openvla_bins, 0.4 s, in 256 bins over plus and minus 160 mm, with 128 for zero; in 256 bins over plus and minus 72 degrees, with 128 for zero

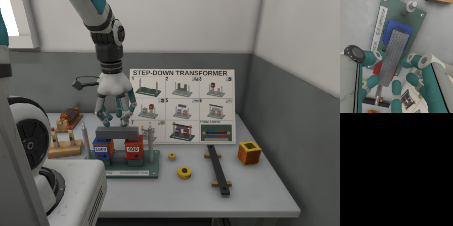R -164 14 687, -1 89 46, 56 -37 74, 45, tips 0 -41 146, 25 -8 146, 16 21 146, -13 19 146, -38 -13 146. Base. Camera 486, 1 -90 -43

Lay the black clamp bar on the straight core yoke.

154 103 113 141 133 126 121 128 122 128 134 126 128 132 134 128 123 136 128 123 126 128 128 128 128
